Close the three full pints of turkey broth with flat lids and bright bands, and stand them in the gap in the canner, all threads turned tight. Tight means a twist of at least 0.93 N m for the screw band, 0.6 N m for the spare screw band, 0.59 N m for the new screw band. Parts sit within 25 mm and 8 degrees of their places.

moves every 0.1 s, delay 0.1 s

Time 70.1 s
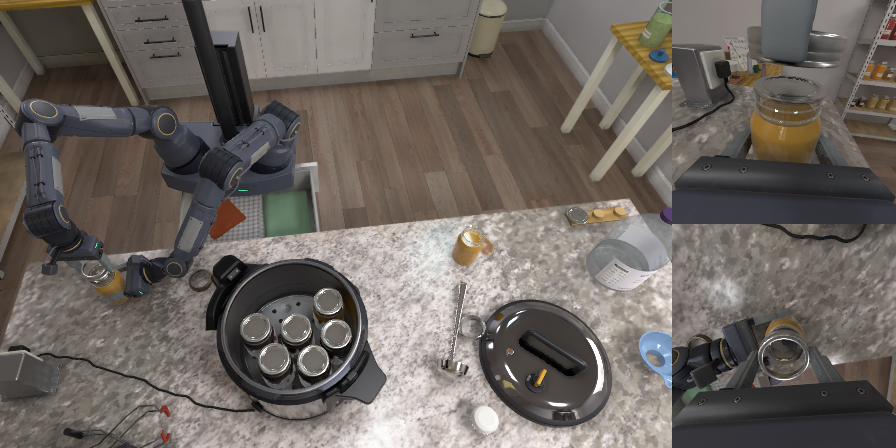C556 R336752387501600500400501497069e308685460 L331776386405524479479501598078e424707439

L501499501500500500490
L501499501500500500490
hold
hold
hold
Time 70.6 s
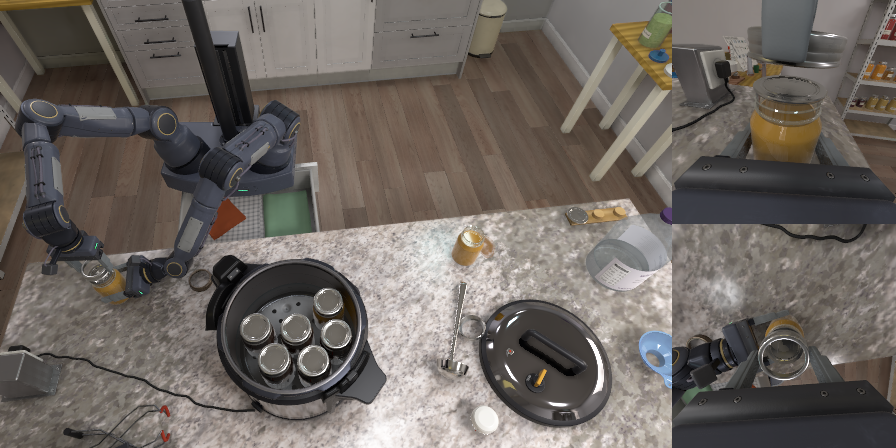C556 R336752387500600499400500497069e308685460 L331776386405524479479501598078e424707439

hold
L500499502
hold
hold
hold
R501502502495500502500
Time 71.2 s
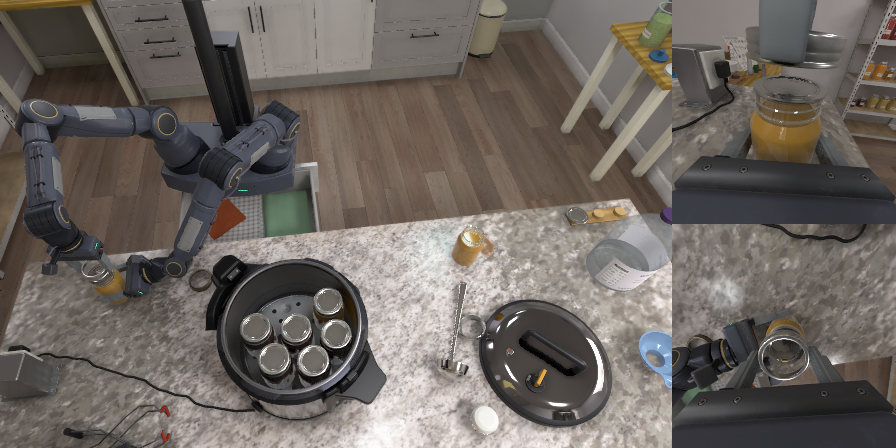C556 R336752387500600500400500497069e308685460 L331776386405524479479501598078e424707439

R501505503490500503500e492494513
R501506504487500503500
R501507503486500502500
R501507502490500501500
R501506502
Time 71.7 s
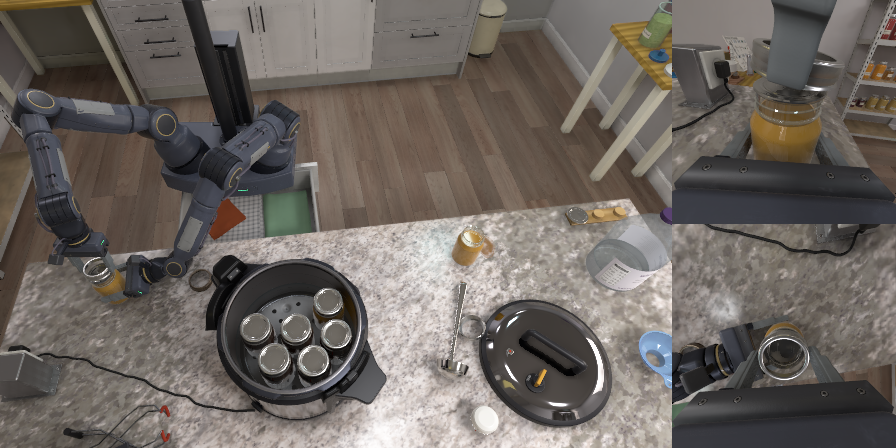C556 R336754388497599483400496498069e305681467 L331776386405524479479501598078e424707439

R501504500
R501502499
R501500498
R501500498
R501501498502500500500
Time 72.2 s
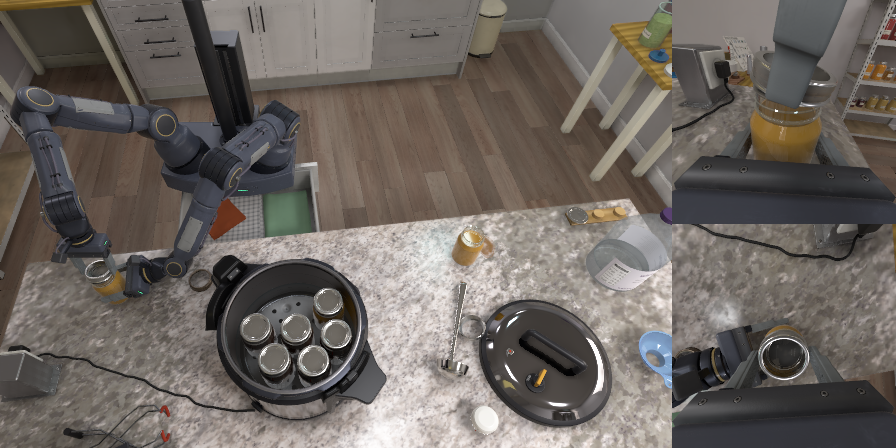C556 R336757387497598480400496498069e304681468 L331776386405524479479501598078e424707439

R500502498504500499500
R501501499505500499500
R501501500506500499500
R501501500507500499500
R501501500509500499500
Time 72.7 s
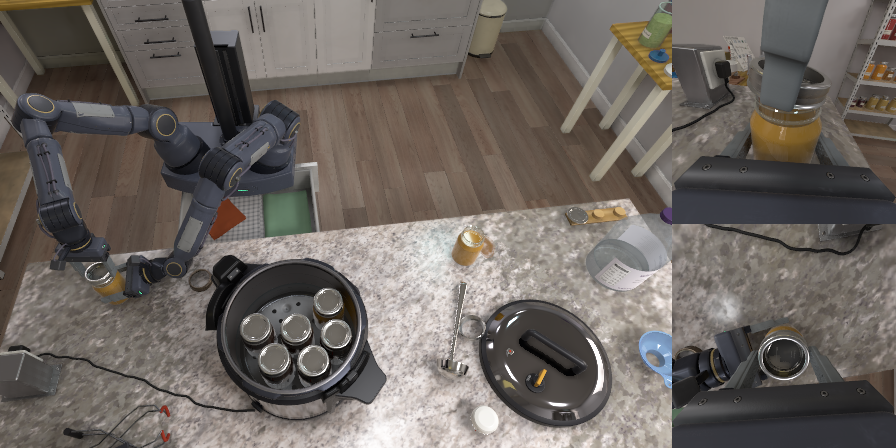C556 R336758386498599487400497497069e305684464 L331776386405524479479501598078e424707439

R501500501508500499500
R502500501507500499500
R501501502
R502502503
R501502503
